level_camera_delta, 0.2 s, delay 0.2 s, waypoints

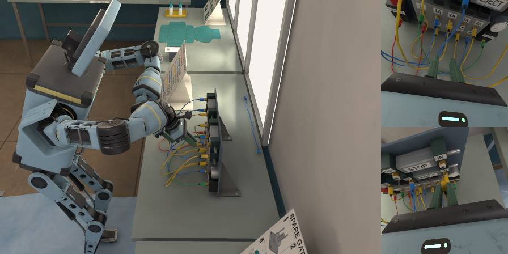R 27 956 1151, 65 76 0, 0 0 -100, 12. L -71 1050 1294, 64 76 1, 1 0 -100, 26. Base. Camera 1218, 1 61 80, 100 -1 0

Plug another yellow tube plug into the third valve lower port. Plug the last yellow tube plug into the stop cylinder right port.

R518499495501501500488 L500500500500501499500 B500500500
